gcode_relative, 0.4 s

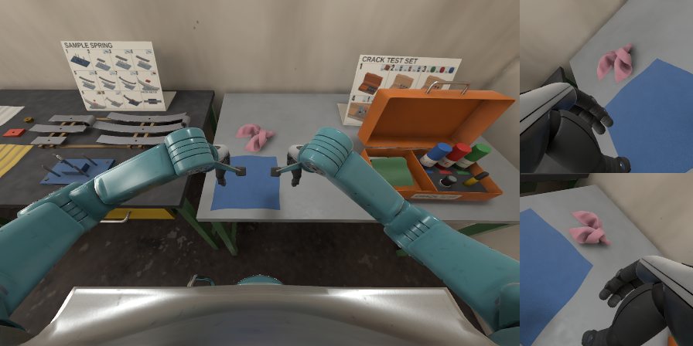R 426 -98 973, -5 0 -100, 100 1 -5, 45, tips 15 17 124, 21 77 125, 4 77 125. L 426 108 973, -5 0 -100, -100 0 5, 44, tips 15 -17 124, 21 -77 125, 4 -76 125. Base. Head 0 54. Camera 126 1 1399, 58 0 -81, 0 -100 0

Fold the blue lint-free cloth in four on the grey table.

T1 G91 G1 X0.0 Y0.0 Z0.0 A0.0 B0.0 C0.0 S45.5
T2 G91 G1 X0.0 Y0.0 Z0.0 A0.0 B0.0 C0.0 S44.8
M100 (base) 2.9 46.1 0.0
